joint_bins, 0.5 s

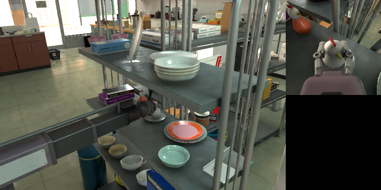R joints -52 140 135 54 -35 121, 544 775 73, 14 93 -34, 99 -15 0, 31. Torso joints 511. Camera 732 -303 599, -21 90 -39, 98 21 -4

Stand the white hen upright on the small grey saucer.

128 129 129 124 126 130 212 127
